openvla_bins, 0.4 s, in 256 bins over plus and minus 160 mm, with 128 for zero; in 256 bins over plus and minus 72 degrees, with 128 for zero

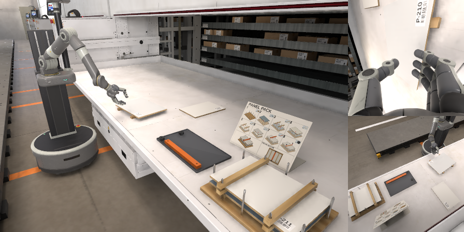R -432 -146 1984, 56 46 69, -54 83 -13, 36, tips 0 -31 176, 30 29 178, 0 28 178, -30 28 178. Base. Camera 1342, -1 -92 -39

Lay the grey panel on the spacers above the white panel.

126 182 161 128 127 128 60 128 128 128 128 128 128 128 128 128 128 128 128 128 128 128
